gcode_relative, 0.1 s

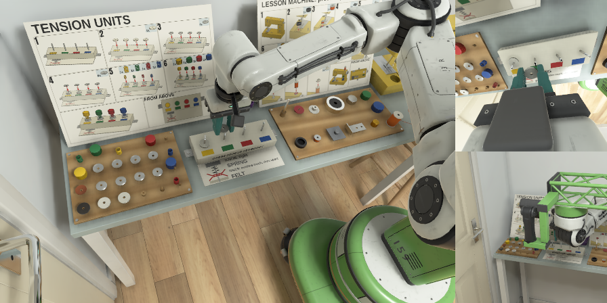R 517 -394 86, 0 0 -100, -100 -5 0, 27. Base. Camera 722 42 704, -26 -49 -83, -95 30 12

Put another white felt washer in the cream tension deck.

G91 G1 X-1.8 Y0.0 Z-3.8 A0.0 B0.0 C0.0 S21.3
